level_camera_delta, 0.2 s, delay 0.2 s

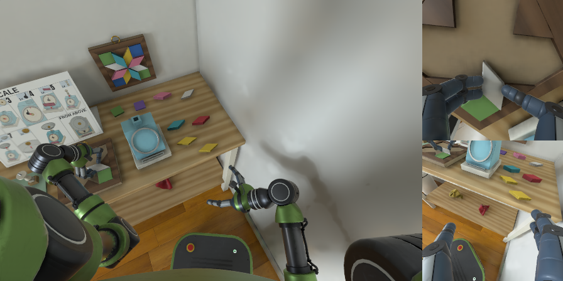R 42 712 234, -56 62 56, 59 -17 79, 126, tips 0 -75 146, 12 74 147, -12 74 147. L -491 788 339, 2 100 0, 34 -1 94, 27, tips 0 22 128, 12 -22 130, -12 -22 131. Base. Camera 1621, 0 86 52, 100 0 0

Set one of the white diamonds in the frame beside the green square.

R500500500 L499500500500500500499t500501500i500499500m500499500 B500500500
